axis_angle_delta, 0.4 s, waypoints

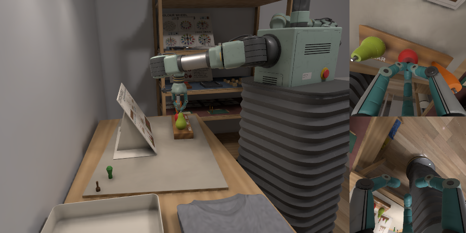R 348 -260 1140, 0 0 -100, -98 17 0, 35, tips 0 -26 132, 22 13 132, -22 13 133. L 515 269 930, 0 0 -100, 91 42 0, 0, tips 0 6 146, 6 -4 147, -9 -5 147. Base. Camera -647 893 1306, 85 -43 -30, -46 -89 -3

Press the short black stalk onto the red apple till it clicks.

right position: 0.0 0.0 0.0; gripper: 3.5; thumb: 0.0 0.1 0.0; index: 0.1 -0.1 0.0; middle: 0.0 0.0 0.0
left position: 0.0 0.1 -0.9; rotation: 0.74 -0.64 0.20 0.1; gripper: 1.8; thumb: 0.0 -1.8 -1.1; index: -2.5 1.4 -1.9; middle: 2.5 1.4 -1.9
base: 0.0 0.0 0.0
